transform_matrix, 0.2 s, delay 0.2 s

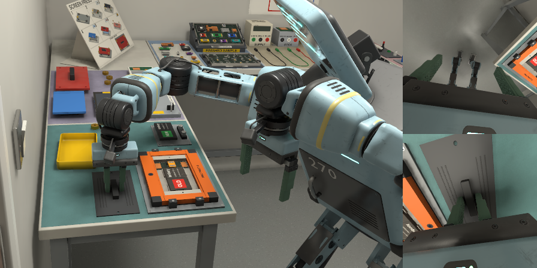R 583 -341 18, 1 0 -100, 93 -37 1, 25. L 431 34 192, 0 0 -100, 0 -100 0, 110. Base. Camera 1082 621 713, -56 -70 -44, -80 59 8
right matrix: 0.374 0.927 0.007 0.583 0.927 -0.374 0.001 -0.341 0.004 0.006 -1.000 0.018; gripper: 0.025
left matrix: 1.000 0.001 0.000 0.431 0.001 -1.000 -0.001 0.034 0.000 0.001 -1.000 0.192; gripper: 0.110
base: 0.000 0.000 0.000

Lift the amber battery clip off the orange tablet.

right matrix: 0.374 0.927 0.008 0.579 0.927 -0.374 0.000 -0.341 0.003 0.008 -1.000 0.035
